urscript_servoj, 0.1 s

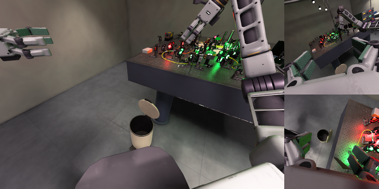R joints 84 49 -30 80 -95 116 -18, 611 -380 1126, 34 36 -87, 73 -69 0, 112. L joints 45 41 -1 109 -68 72 -30, 545 194 1157, 29 -96 -7, -96 -28 -7, 112. Torso joints 140. Camera 109 -20 1235, 74 -18 -64, -24 -97 0
servoj([1.4654, 0.8632, -0.5193, 1.4025, -1.6599, 2.0196, -0.3177]) # right
rq_move(0) # right
servoj([0.7909, 0.7210, -0.0237, 1.9069, -1.1842, 1.2563, -0.5248]) # left
rq_move(0) # left
set_torso([0.140])

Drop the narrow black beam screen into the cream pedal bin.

servoj([1.6176, 0.9323, -0.6959, 1.2749, -1.5878, 2.0142, -0.4268]) # right
servoj([0.7882, 0.7212, -0.0237, 1.9074, -1.1839, 1.2557, -0.5270]) # left
set_torso([0.141])
